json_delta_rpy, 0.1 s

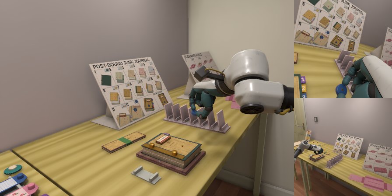R 500 -424 883, 26 -23 -94, 32 -89 31, 8, tips 18 30 107, 18 62 108, 7 44 68, -10 41 61, -21 40 55. Base. Camera 574 177 1092, 12 -96 -25, -99 -11 -5

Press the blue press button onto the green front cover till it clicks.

{"arm": {"position": {"x": 9.7, "y": 17.2, "z": -8.7}, "rotation": {"roll": 1.8, "pitch": 2.4, "yaw": 1.2}, "grip": 0.00}}
